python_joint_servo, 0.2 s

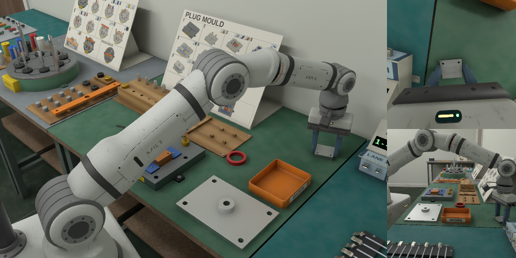R joints 3 56 57 0 68 -37, 767 -36 15, -1 0 -100, -57 82 0, 50. Torso joints 365. Camera -23 -626 729, 43 71 -56, 84 -54 -4
arm.servo_j([0.049, 0.977, 0.991, -0.005, 1.179, -0.650])
arm.gripper.move(0.050)
torso.move(0.365)

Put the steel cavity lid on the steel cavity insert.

arm.servo_j([0.042, 0.927, 1.024, -0.005, 1.195, -0.717])
arm.gripper.move(0.040)
